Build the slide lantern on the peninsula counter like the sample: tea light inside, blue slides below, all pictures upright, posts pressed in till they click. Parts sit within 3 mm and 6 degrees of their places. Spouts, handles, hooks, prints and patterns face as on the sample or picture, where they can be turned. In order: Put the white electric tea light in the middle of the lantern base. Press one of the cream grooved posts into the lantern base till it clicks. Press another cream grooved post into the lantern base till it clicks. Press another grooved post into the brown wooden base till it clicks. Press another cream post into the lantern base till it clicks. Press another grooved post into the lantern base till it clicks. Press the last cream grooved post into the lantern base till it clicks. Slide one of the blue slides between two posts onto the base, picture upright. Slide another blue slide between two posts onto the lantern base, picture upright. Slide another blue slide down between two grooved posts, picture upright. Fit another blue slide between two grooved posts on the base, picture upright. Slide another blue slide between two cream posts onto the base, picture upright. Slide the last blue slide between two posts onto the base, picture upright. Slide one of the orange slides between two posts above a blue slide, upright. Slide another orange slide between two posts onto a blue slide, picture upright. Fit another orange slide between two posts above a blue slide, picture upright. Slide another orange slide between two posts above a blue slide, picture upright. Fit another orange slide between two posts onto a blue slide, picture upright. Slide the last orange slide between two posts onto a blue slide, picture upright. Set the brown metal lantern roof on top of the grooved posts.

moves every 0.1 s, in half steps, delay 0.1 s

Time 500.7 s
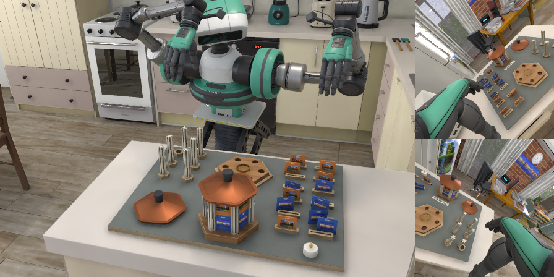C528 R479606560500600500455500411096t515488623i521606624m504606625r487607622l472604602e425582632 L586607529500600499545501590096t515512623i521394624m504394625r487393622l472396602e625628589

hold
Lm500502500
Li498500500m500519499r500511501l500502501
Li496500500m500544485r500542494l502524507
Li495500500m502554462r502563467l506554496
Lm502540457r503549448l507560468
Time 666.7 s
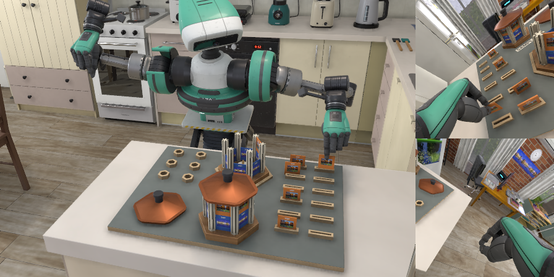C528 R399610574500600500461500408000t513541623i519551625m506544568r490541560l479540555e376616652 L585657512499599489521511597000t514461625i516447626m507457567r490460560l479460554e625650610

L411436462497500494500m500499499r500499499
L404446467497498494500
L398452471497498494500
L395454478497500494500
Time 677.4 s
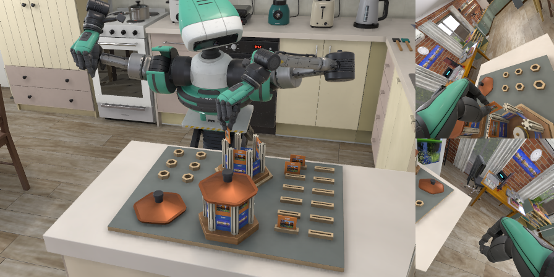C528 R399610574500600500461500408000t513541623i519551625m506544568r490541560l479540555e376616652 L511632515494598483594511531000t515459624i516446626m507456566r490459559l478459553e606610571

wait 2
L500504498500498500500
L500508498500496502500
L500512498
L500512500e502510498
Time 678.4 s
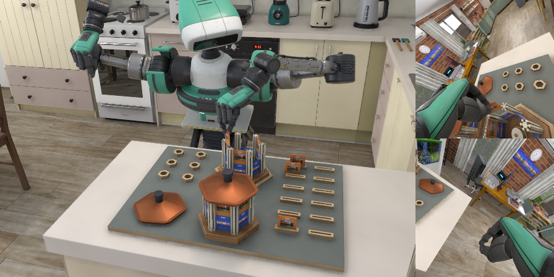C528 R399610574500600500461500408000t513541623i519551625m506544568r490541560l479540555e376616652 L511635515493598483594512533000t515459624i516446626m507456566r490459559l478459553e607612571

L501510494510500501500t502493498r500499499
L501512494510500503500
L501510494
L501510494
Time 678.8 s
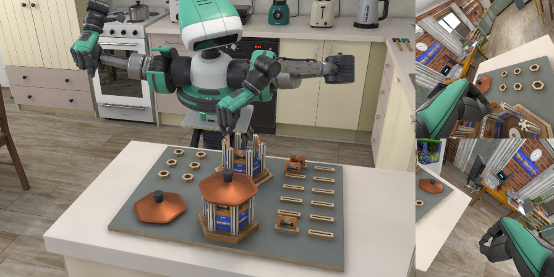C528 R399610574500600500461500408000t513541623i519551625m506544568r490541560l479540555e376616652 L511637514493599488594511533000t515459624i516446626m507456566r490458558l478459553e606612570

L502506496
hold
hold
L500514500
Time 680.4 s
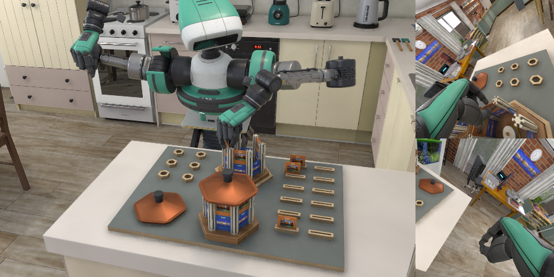C528 R399610574500600500461500408000t513541623i519551625m506544568r490541560l479540555e376616652 L511647513492599489594511533003t515466624i516440626m507457569r490458559l478459554e608615570

L500490500t500501500r500502504
L500472500m499500502l501501503
L506462499502498500500m499500502r500500502l500500502
L516468500502492500500r500500502
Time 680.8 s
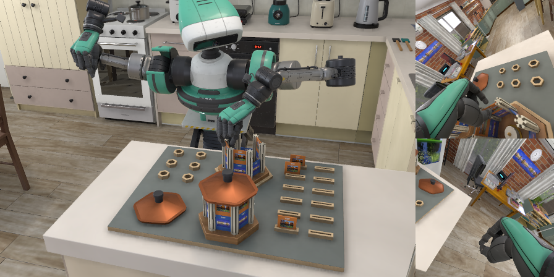C528 R399610574500600500461500408000t513541623i519551625m506544568r490541560l479540555e376616652 L511644513492599489594511533004t515467624i516440626m506457573r490460563l479461558e607614570

L534478500500482500500r500500502
L553488502502472500500
Rt501503499 L566492500502466500500
L570496500502462500500
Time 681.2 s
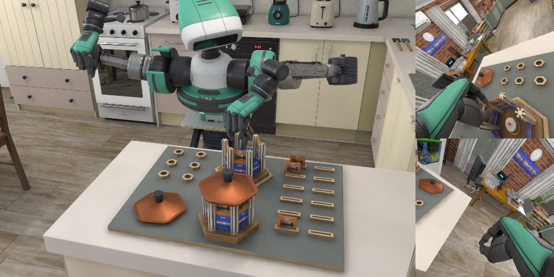C528 R399610574500600500461500408000t513541623i519551625m506544568r490541560l479540555e376616652 L519640513493599489588511547004t515467624i516440626m506457574r490460566l478461559e610615574

L570498500502462502500
L570502500502462502500
L570504500502462500500
L570504500502460500500
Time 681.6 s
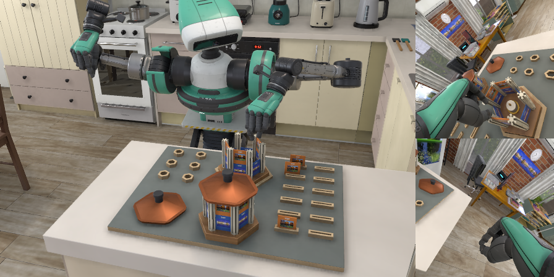C528 R399610574500600500461500408000t513541623i519551625m506544568r490541560l479540555e376616652 L534640513494599489572512568004t515467624i516440626m506457574r490460566l478461559e617620582

L570506500502460500500
L568510500502462500500
L568516500502462500500
L566524500502462502500
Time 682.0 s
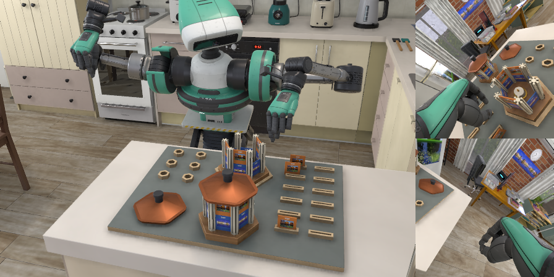C528 R399610574500600500461500408000t513541623i519551625m506544568r490541560l479540555e376616652 L548642513497599489551511586004t515467624i516440626m506457574r490460566l478461559e622628589

L558534499502462502500
L548546500502462500500e511526529
L534552500500464500500
L520552502500468500500
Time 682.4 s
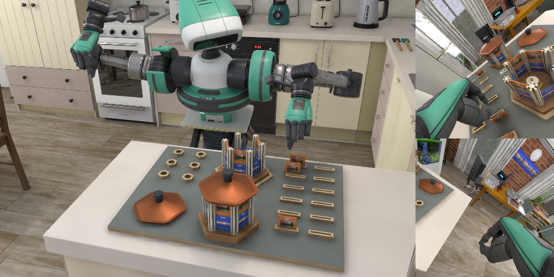C528 R399610574500600500461500408000t513541623i519551625m506544568r490541560l479540555e376616652 L559649513498599489526511596004t515467624i516440626m506457574r490460566l478461559e624635596

L508544501500478500500
L502536500
L500522500
L500510502500500500500
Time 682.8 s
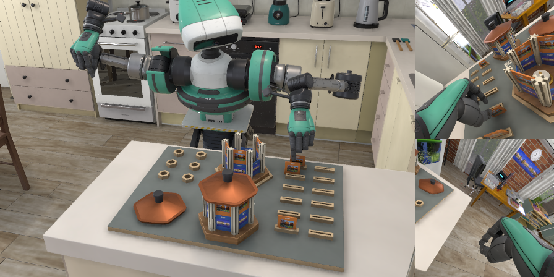C528 R399610574500600500461500408000t513541623i519551625m506544568r490541560l479540555e376616652 L561658513499599489513511599004t515467624i516440626m506457574r490460566l478461559e625637599

hold
hold
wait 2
L500510500500498500500
L500522500500496500500t500497500i500503500
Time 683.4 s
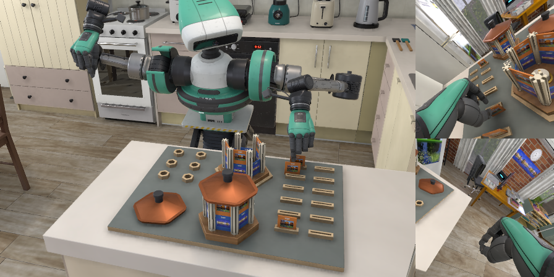C528 R399610574500600500461500408000t513541623i519551625m506544568r490541560l479540555e376616652 L561659514499599489513511599004t515467624i516440626m506457574r490460566l478461559e625638599

L502528500t500495500i500506500
L502524500t500495500
L500516500t500495500i501506500
Lt500495500i501505500
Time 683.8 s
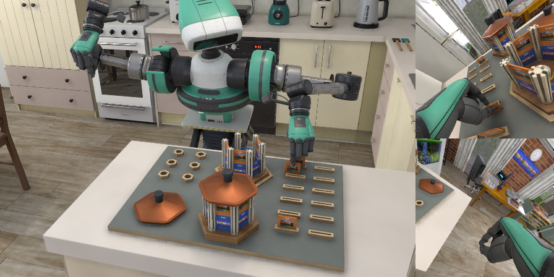C528 R399610574500600500461500408000t513541623i519551625m506544568r490541560l479540555e376616652 L561663513499599489511511599000t515463625i516444626m506457574r490460566l478461559e625639600

hold
Lt501496498i501506498m500500499
Lt501494497i501508497m501500497r500500497l501500497
Lt501492497i501508497
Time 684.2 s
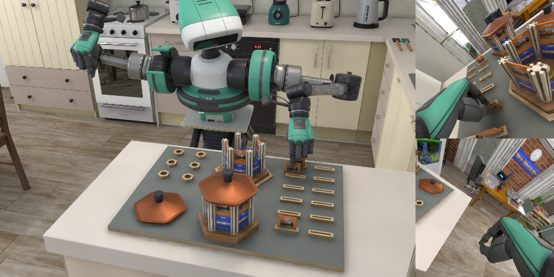C528 R399610574500600500461500408000t513541623i519551625m506544568r490541560l479540555e376616652 L561664513499599489511511599000t515461625i517446626m506457574r490460566l478461559e625639600

Li501508498m500500497r500500497
Rt501502499 L500486504m500500497r500500497l500500498
L499464506
L490440519500502496500i501509497m500500497r500499497l500500498
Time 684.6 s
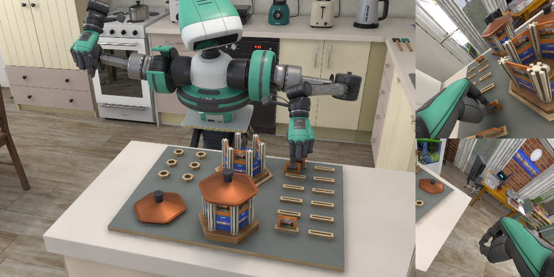C528 R399610574500600500461500408000t513541623i519551625m506544568r490541560l479540555e376616652 L561664513499599489511511599000t515460624i516447626m506456570r490460562l479461556e625639600

L476422537499504494500
L460416553499504492500m500500497l500499498
L446420559499504492500
L432426554499504492500i501508498m500499499r500499499l500499499
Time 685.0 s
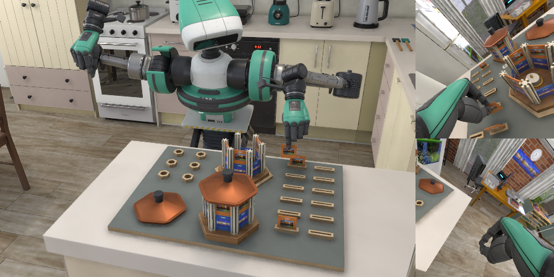C528 R399610574500600500461500408000t513540623i519551625m506544568r490541560l479540555e376616652 L557650520502599488513511598000t515461624i516448626m506456567r490459559l478460554e624636597

L421432545499506492500
L411436534499504492500e458408430
L404442521499504492500e443402428
Rt501503500 L406458507499504494500
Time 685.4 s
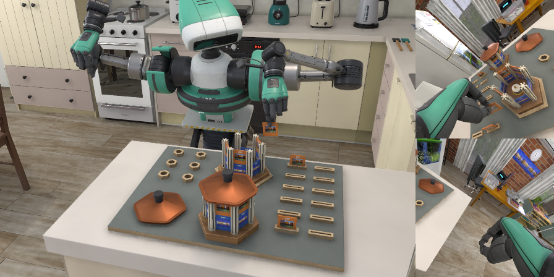C528 R399610574500600500461500408000t513540623i519551625m506544568r490541560l479540555e376616652 L542635529508599486517512598000t515461625i517448626m506456566r490459558l478459553e619620585

L421476493499504494500
L447500490
L475516493500502498500
L494518499
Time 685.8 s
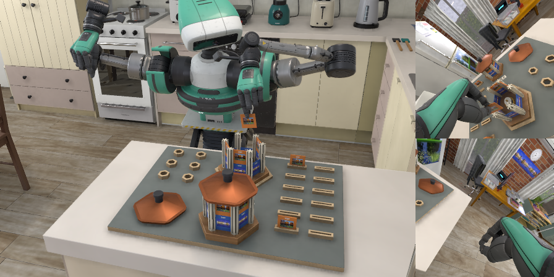C528 R399610574500600500461500408000t513541623i519551625m506544568r490541560l479540555e376616652 L526630529512598486519512597000t515461625i517448626m506455566r490459558l478459553e608606575

hold
hold
hold
L500500500
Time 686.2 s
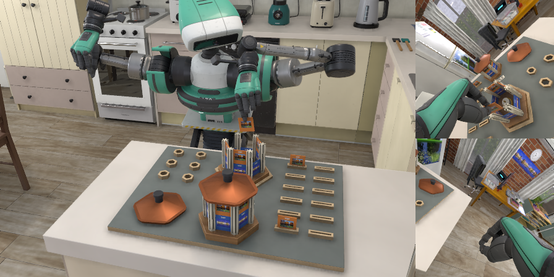C528 R399610574500600500461500408000t513541623i519551625m506544568r490541560l479540555e376616652 L526632529512598486520512597000t515461625i517448626m506455566r490459558l478459553e607606574

hold
hold
L502500500500498502500
L502502496502496504500
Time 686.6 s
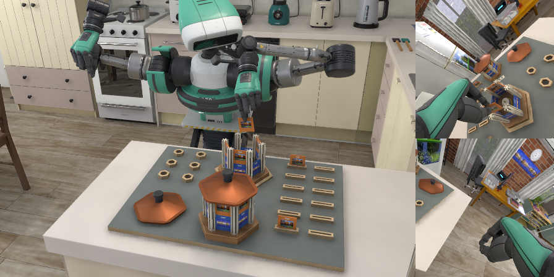C528 R399610574500600500461500408000t513541623i519551625m506544568r490541560l479540555e376616652 L526632529512598486520512597000t515461625i517448626m506455566r490459558l478459553e607606574

L502504496502494504500t502491497i501506498r500499500
L502506498
L500508500
L500510500
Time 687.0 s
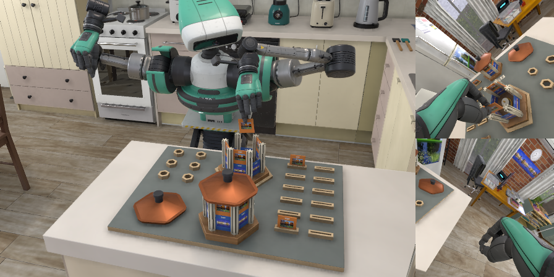C528 R399610574500600500461500408000t513541623i519551625m506544568r490541560l479540555e376616652 L526634528510599487517511598000t515462625i517449625m506455566r490458558l478459553e608606574

L498508500
L498506500
L498506500500500504500
L500506500503500506500
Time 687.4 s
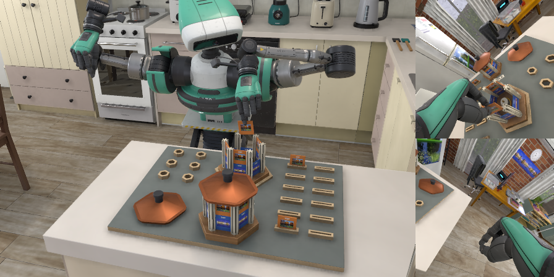C528 R399610574500600500461500408000t513541623i519551625m506544568r490541560l479540555e376616652 L525635528510599487517511598000t515462625i517449625m506455566r490458558l478459553e607607574

L504508500503500508500
L506510499503500510500
L506510499503500508500
L506510499
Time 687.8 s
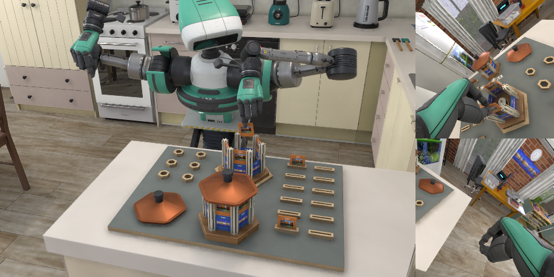C528 R399610574500600500461500408000t513541623i519551625m506544568r490541560l479540555e376616652 L526637528504599489516510598000t515462625i517449625m506455566r490458558l478459553e610609575

L506508499500500502500
L504506500
hold
hold
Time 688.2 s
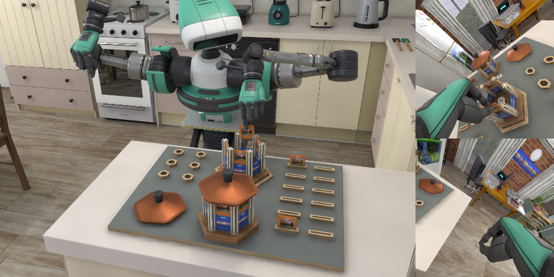C528 R399610574500600500461500408000t513541623i519551625m506544568r490541560l479540555e376616652 L527638528503599489516510598000t515462625i517449625m506455566r490458558l478459553e611611576

hold
L502514500
L502528500
L502534500
L500532500t502492498i501503499
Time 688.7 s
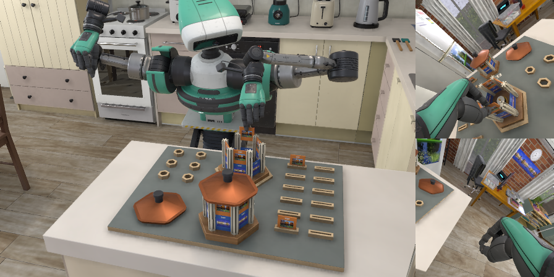C528 R399610574500600500461500408000t513541623i519551625m506544568r490541560l479540555e376616652 L527642528503599489516510598000t515462625i517449625m506455566r490458558l478459553e612613576

Rt501502499 L500524500t501497500i500501500
L500518500t500501500i500499500
hold
Lt500502499i500498500
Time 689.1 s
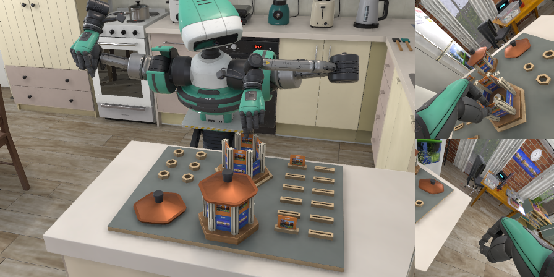C528 R399610574500600500461500408000t513541623i519551625m506544568r490541560l479540555e376616652 L527647528503599489516510598000t515464625i517449626m506455566r490458558l478459553e612614576

L500500500t500502499i499496501
Lt500505500i498491501m500500501r500500501l500500501
Lt500506500i497484501m500501505r500501504l501502503
Lt500503500i499490500m500500506r500501504
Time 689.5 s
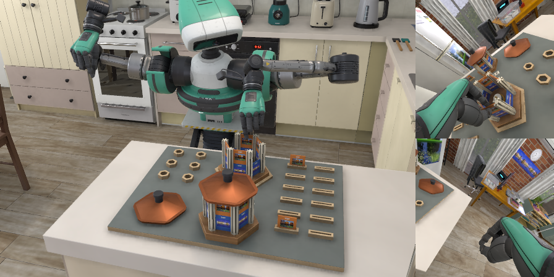C528 R399610574500600500461500408000t513541623i519551625m506544568r490541560l479540555e376616652 L527647528503599489516510598000t515467625i516447626m506455566r490458559l478459553e612614576

Lt500499500i500497499m500500506r500501504l501501503
Lt500497500i500501499m500500502r500501503l500500502
L500488500m500500502r500501503l500500502
Rt501503499 L500468500l500500502e493496495
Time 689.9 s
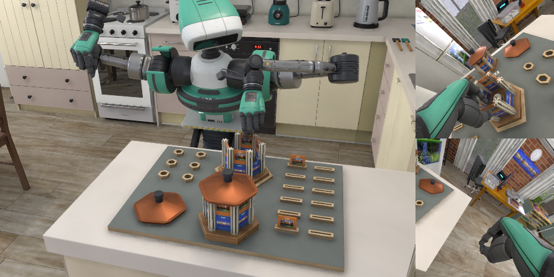C528 R399610574500600500461500408000t513541623i519551625m506544568r490541560l479540555e376616652 L527647528503599489516510598006t515468625i515439626m506456573r490459564l479461557e612614576

L510458499
L530464497l500500501
L556482494498502502500m500501501r500500501l500500501
L580508493
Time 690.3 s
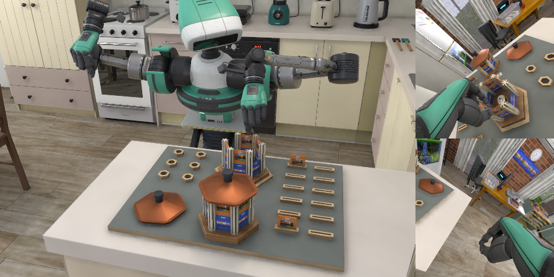C528 R399610574500600500461500408000t513541623i519551625m506544568r490541560l479540555e376616652 L529640527503599489516510598005t515467625i515439626m506456574r490460565l479461559e613614577

L594530491500502504500
L598542491500502504500
L597546489
L595548489500502502500
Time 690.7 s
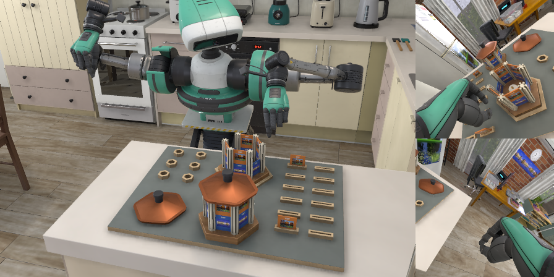C528 R399610574500600500461500408000t513541623i519551625m506544568r490541560l479540555e376616652 L549646525500599489517511598004t515467625i515439626m507457575r490460566l479461560e624634595

L588546492500502502500
L574542494e506554568
L550536496e502532548
L524528497500500500500e501516530
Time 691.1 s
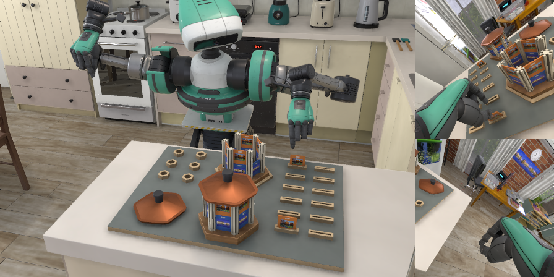C528 R399610574500600500461500408000t513541623i519551625m506544568r490541560l479540555e376616652 L564654524498599489519511598004t515467625i515439626m507457575r490460566l479461560e625645607

L506518499
L500508500
hold
hold
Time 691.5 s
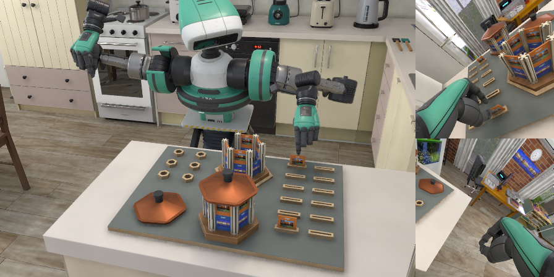C528 R399610574500600500461500408000t513541623i519551625m506544568r490541560l479540555e376616652 L567659524498599489519511598004t515467625i515439626m507457575r490460566l479461560e625647611

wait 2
L500512500
L500524500t500496500i500504500
L500530502t500494500i501506500
L500524502t500494500i501506500
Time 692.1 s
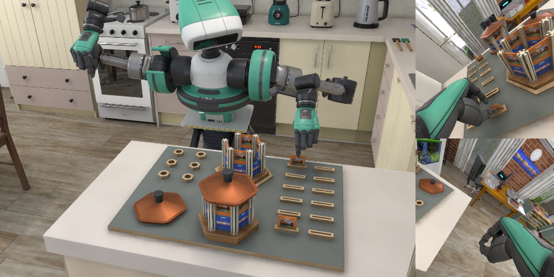C528 R399610574500600500461500408000t513541623i519551625m506544568r490541560l479540555e376616652 L567662524498599490519511598000t515464625i516442626m507457575r490460566l479461560e625648612

L500514500t500494500i501506500
Lt500497499
Lt501494498i501507498m500500498r500500499l500500499
Lt501493498i501508497m500500497r500500497l501500497
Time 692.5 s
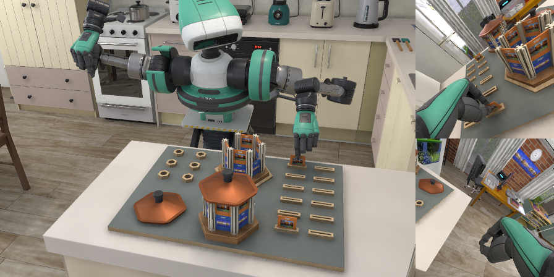C528 R399610574500600500461500408000t513541623i519551625m506544568r490541560l479540555e376616652 L567664524498599489519511598000t515460625i516446626m507457574r490460566l479461559e625648613

Lt501491498i501508497m500500497
Lm500500497r500500497l501499497
Rt501502499 Lm500500497r500500497
L500490500m500500497l500500498
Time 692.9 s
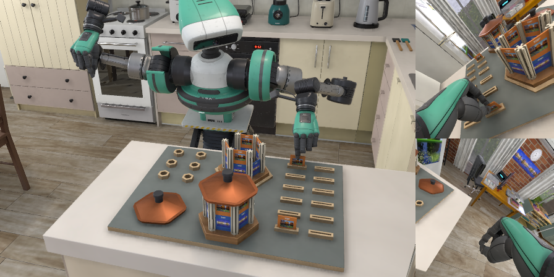C528 R399610574500600500461500408000t513541623i519551625m506544568r490541560l479540555e376616652 L567664524498599489519511598000t515459625i516446626m507457570r491460563l479461556e625648613

L500472500m500500497r500500497l500500498
L500460496498496500500
L497456488498488498500t501493497m500499498r499499498l500499499
L490458479500478496500
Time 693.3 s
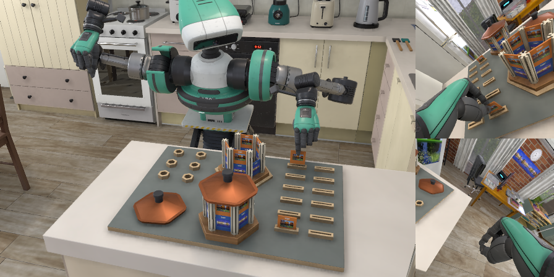C528 R399610574500600500461500408000t513541623i519551625m506544568r490541560l479540555e376616652 L567658523499599489515511598000t515459625i516446626m507456567r490460559l479460554e625646609

L480458468500468496500
L471458461500464496500
L465460460499462494500m500500499r500499499l500499499
L461462462499464494500
